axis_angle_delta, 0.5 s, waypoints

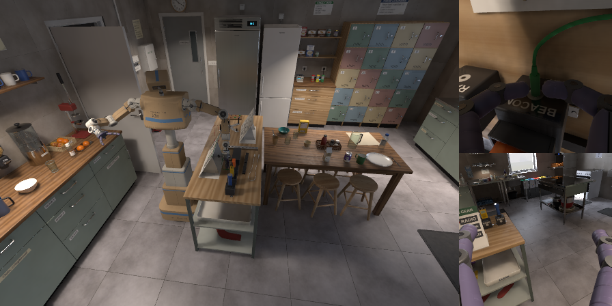R 441 -313 439, 44 89 -7, 89 -45 -13, 126, tips 0 -74 146, 0 74 147. L 258 614 48, 37 8 -92, -93 3 -37, 12, tips 0 15 129, 0 -14 130. Base. Camera 1794 831 1324, -81 -10 -58, -11 99 -2

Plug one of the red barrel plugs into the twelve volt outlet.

right position: 0.0 0.0 0.0
left position: -13.2 0.6 4.8; rotation: -0.29 0.45 -0.84 12.9; gripper: 1.4; thumb: 0.0 0.1 0.1; index: 0.0 -0.2 0.1
base: 0.0 0.0 0.0
